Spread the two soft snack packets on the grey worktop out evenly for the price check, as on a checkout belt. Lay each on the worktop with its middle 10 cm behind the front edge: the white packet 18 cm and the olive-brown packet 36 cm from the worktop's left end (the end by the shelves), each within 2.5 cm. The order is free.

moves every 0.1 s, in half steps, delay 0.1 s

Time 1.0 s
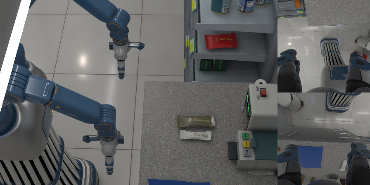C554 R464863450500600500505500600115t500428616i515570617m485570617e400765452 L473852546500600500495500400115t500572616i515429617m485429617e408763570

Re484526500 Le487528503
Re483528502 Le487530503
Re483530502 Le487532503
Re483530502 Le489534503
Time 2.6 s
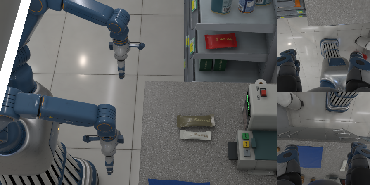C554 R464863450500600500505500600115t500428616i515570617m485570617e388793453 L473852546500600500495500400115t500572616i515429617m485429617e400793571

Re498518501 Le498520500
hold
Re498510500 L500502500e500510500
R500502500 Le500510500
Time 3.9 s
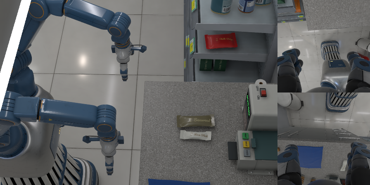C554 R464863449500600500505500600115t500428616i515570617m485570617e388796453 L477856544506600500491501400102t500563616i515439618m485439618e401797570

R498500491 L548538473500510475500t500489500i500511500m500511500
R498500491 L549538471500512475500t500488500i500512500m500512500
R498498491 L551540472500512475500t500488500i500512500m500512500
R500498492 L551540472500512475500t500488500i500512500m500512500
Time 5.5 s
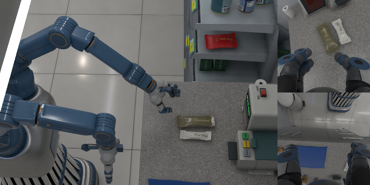C554 R463863441500600500505500600115t500428616i515570617m485570617e388797451 L523893520567574491465520408048t500535615i515465617m485465617e422819548

R499500496 L540534479t500501501i500500501m500500501
R499500496 L531526483t500501500
L522516487
R498498500 L512508495
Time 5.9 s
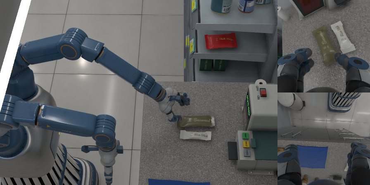C554 R464863440500600500505500600115t500428616i515570617m485570617e388797450 L531900516567573490465520409048t500535616i515465617m485465617e428830546

hold
hold
hold
hold
hold
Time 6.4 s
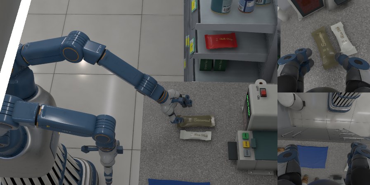C554 R464863440500600500505500600115t500428616i515570617m485570617e388797450 L532900516567573490465520408048t500536616i515465618m485465618e429830546

L515500498t500494500i500506500m500506500
L531502493t500489500i500511500m500511500
L543508493t500498499i500502499m500502499
L548512490t500499500i500502500m500502500
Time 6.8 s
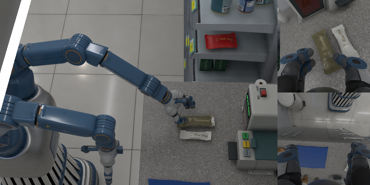C554 R464863440500600500505500600115t500428616i515570617m485570617e388797450 L538901514567573490465520409036t500529616i515471618m485471618e432838546

L541524492t500496500i500505500m500505500
L530534495t500496499i500503499m500503499
L517536496t500499500i500502500m500502500
L507532498t500499500i500501500m500501500
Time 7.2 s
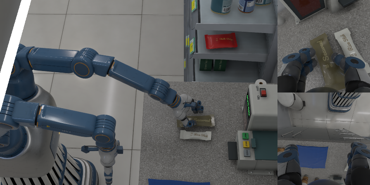C554 R464863440500600500505500600115t500428616i515570617m485570617e388797450 L545908513567574490465520408031t500527615i515473617m485474617e436856544

L502522499500500498500t500497499i500503499m500503499
L500512500t500499500i500502500m500502500
L491504502
L483502502t500497499i500503499m500503499
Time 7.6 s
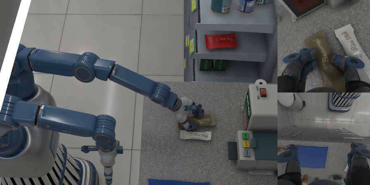C554 R464863440500600500505500600115t500428616i515570617m485570617e388797450 L545912513568573490465520409030t500527615i515475617m485474617e436856543

L472500503t500494498i500505498m500506498
L461500507t500493498i500506498m500506498
L448498509m500506498
L438500509500502500500
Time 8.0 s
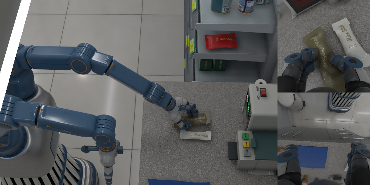C554 R464863440500600500505500600115t500428616i515570617m485570617e388797450 L537911514568573490465520408020t500521614i515480615m485478616e433841544

L432500509
L430502509
L429502504t500501501i500499501m500501500
L430502499501500502500t500502501m500500501
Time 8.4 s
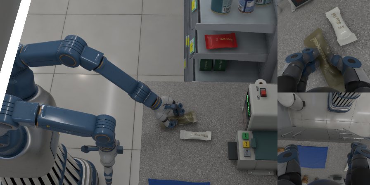C554 R464863440500600500505500600115t500428616i515570617m485570617e388797450 L521911515568572489464520409017t500520614i515481615m485480616e424827537

L433502489t500503501i500498501m500499501
L435502479t500502501
L448500462500502500500t500502501
L463500445i500499501
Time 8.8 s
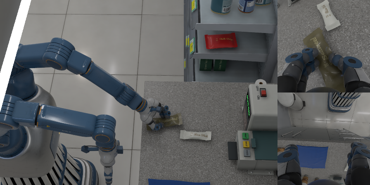C554 R463863440500600500505500600115t500428616i515570617m485570617e388797450 L509911512568573489464520409021t500522615i515479616m485478617e416821529

L477502436i500499501
L486502432t500501501
L496500429m500499500
L503500431500502500500
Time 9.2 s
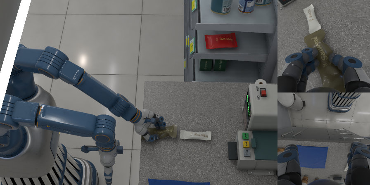C554 R463863440500600500505500600115t500428616i515570617m485570617e388797450 L505911496568573489463520409022t500523615i515478617m485478617e410823518

L513500433m499500500e514526493
L518500439e521530497
R500500500 L523500450e519532497
L523500460e519532499
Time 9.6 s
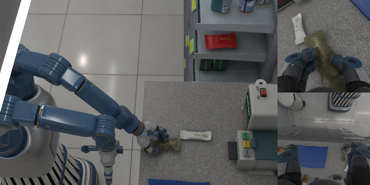C554 R464863440500600500505500600115t500428616i515570617m485570617e388797450 L509911482567573488462520410023t500523616i515478617m485478617e414830517

L518500471e516526500
L513500483e511518499
L506500491e506510500
Le502504500
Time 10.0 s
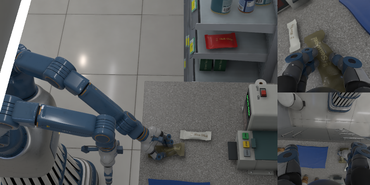C554 R463863440500600500505500600115t500428616i515570617m485570617e388797450 L512911478567573488462520410023t500523616i515478617m485478617e416834517

hold
hold
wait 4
L502486500
L503468503500502500500t500502500i500498500m500499500
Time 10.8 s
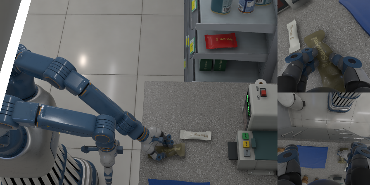C554 R463863440500600500505500600115t500428616i515570617m485570617e388798450 L512911478567573488462520410023t500523616i515478617m485478617e416834517

L513454516503508495500t500504500i500496500m500496500
L526452529505514489500t500501500i500499500m500499500
L541468548505518487500t500497500i500503500m500502500
L554486561505520487500t500498500i500502500m500501500
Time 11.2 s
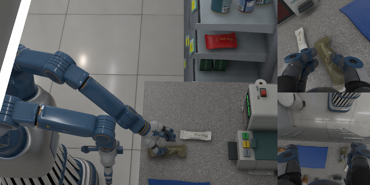C554 R463863440500600500505500600115t500428616i515570617m485570617e388798450 L516902483570570485457525413027t500525616i515476617m485476617e418829524

L556500564505516487500
L551502559505512489500t500496498i500503499m500503499
L539502543t500499500i500501500m501500500
L529500532500502498500t500497499i500502499m500502499
